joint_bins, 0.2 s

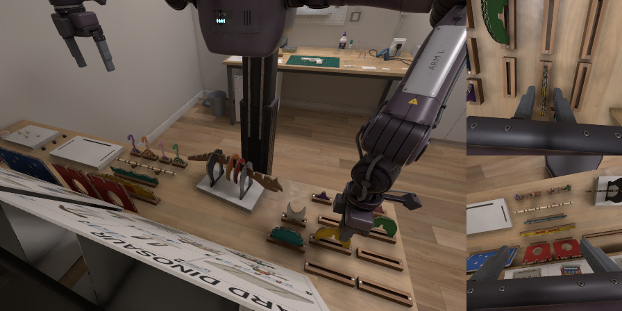R joints -18 133 24 119 -68 35 143, 412 -302 425, 0 0 -100, 0 100 0, 110. L joints 82 66 -121 86 -52 -1 25, 423 428 86, 0 0 -100, 100 8 0, 28. Torso joints 857. Base. Camera 798 323 586, -68 -36 -64, -43 90 -5

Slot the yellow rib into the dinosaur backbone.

128 128 128 128 128 128 128 255 123 125 128 124 133 128 128 64 128 128 128 128
